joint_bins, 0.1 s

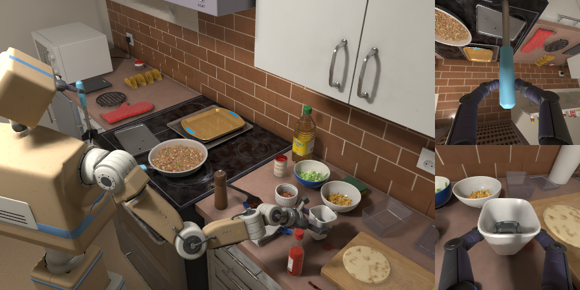R joints -3 38 47 69 -18 -31 122, 343 -836 985, 57 -67 -49, -76 -65 0, 63, tips 0 -40 146, 0 40 147. L joints 129 44 -106 120 -58 -18 58, 518 199 1280, 78 -25 -57, 30 95 0, 22, tips 0 19 145, 0 -19 146. Torso joints 611. Base. Camera -653 -816 1946, 78 27 -56, 31 -95 -3

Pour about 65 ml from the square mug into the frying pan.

125 131 133 139 116 120 137 96 128 131 126 128 126 126 128 128 128 128 128 128 128 15 128 128 128 128 128 128 128 128 128 128
